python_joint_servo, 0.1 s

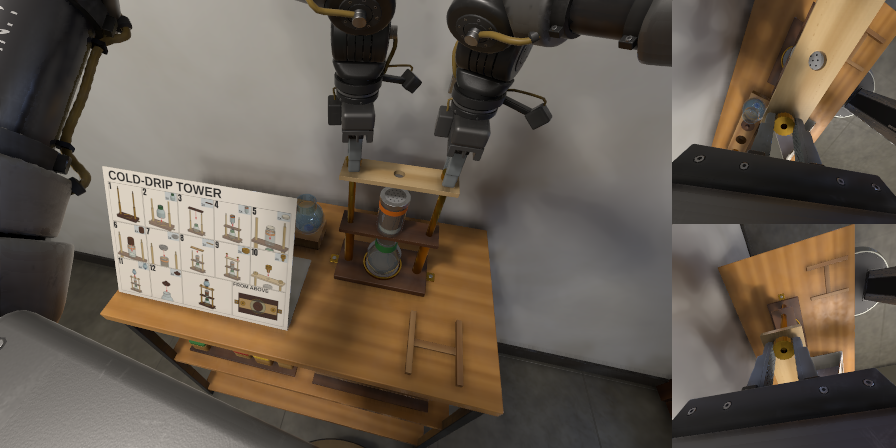R joints 116 -10 -120 62 -72 39 64, 593 -1 327, 0 0 -100, -99 -12 0, 25. L joints 124 14 -128 91 -61 33 -84, 569 167 328, 0 0 -100, -93 -36 0, 25. Torso joints 780. Base. Head 21 49. Camera 123 29 692, 61 23 -76, 36 -93 0
right.servo_j([2.026, -0.168, -2.096, 1.076, -1.248, 0.677, 1.117])
right.gripper.move(0.025)
left.servo_j([2.170, 0.237, -2.235, 1.580, -1.060, 0.577, -1.474])
left.gripper.move(0.025)
torso.move(0.780)
base.move(0.000, 0.000, 0.000)
head.move(0.368, 0.862)

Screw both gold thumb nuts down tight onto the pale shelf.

right.servo_j([2.021, -0.172, -2.090, 1.062, -1.270, 0.670, 1.624])
right.gripper.move(0.000)
left.servo_j([2.173, 0.236, -2.241, 1.585, -1.053, 0.577, -1.992])
left.gripper.move(0.000)
